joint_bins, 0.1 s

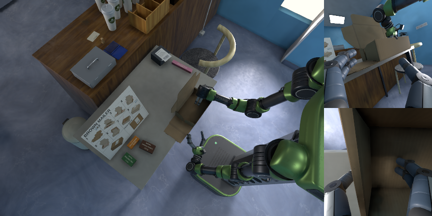R joints -17 6 93 -40 -105 -87, 484 -167 798, -1 1 -100, -8 100 1, 78, tips 0 -48 146, 12 48 146, -12 46 146. L joints 22 -11 58 83 -102 -73, 365 93 795, 66 -66 36, -56 -75 -35, 97, tips 0 58 146, 12 -56 147, -12 -57 147. Torso joints 634. Base. Camera 389 567 2170, 19 -34 -92, -82 -57 4

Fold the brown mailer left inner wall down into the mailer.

128 128 128 128 128 128 166 128 128 128 128 128 128 128 128 128 137 130 119 123 132 132 207 128 128 128 128 128 128 128 128 128 128 128 128 128
